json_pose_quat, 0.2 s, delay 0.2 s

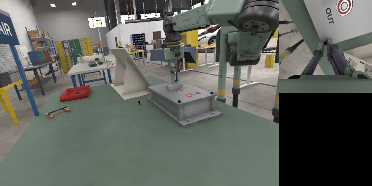R 446 -227 952, 0 0 -100, 75 -66 0, 9. Base. Camera 1070 247 1139, -60 -74 -30, -75 65 -12
{"arm": {"position": [0.446, -0.227, 0.952], "rotation": [0.001, 0.912, 0.411, -0.002], "gripper": 0.009}, "base": [0.000, 0.000, 0.000]}

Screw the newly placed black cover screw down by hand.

{"arm": {"position": [0.444, -0.223, 0.952], "rotation": [0.001, 0.997, 0.071, -0.002], "gripper": 0.000}}
